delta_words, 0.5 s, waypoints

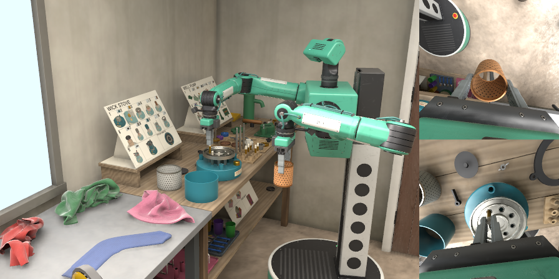R 2 631 1970, 0 100 0, 45 0 89, 9. L 272 577 1509, 1 100 0, -42 0 -91, 68. Base. Camera 1570, 0 30 95, 100 0 0

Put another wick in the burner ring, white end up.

R down 34 close 9 L right 0 close 10 B500500500
